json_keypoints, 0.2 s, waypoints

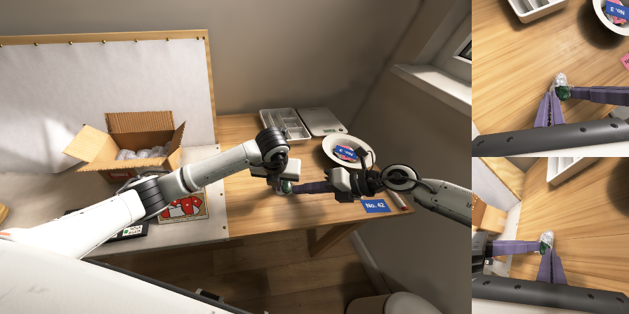R 497 -97 25, 15 70 -70, 21 -71 -67, 2. L 496 -30 20, 25 -18 -95, -2 -98 18, 3. Base. Head 15 48. Camera 146 20 529, 65 17 -74, 26 -97 0
{"right": {"points": [479.5, -181.5, 108.1, 494.7, -89.5, 31.8, 499.3, -104.9, 17.2]}, "left": {"points": [465.6, -9.2, 133.9, 495.5, -41.8, 21.8, 495.9, -19.1, 17.7]}, "base": [0.0, 0.0, 0.000], "head": [0.261, 0.837]}

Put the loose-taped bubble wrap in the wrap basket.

{"right": {"points": [477.7, -182.6, 105.1, 495.8, -88.9, 31.6, 502.6, -102.5, 18.7]}, "left": {"points": [447.3, -11.3, 131.2, 492.7, -38.1, 22.9, 492.1, -18.4, 19.6]}, "base": [-0.1, 0.1, 0.001]}
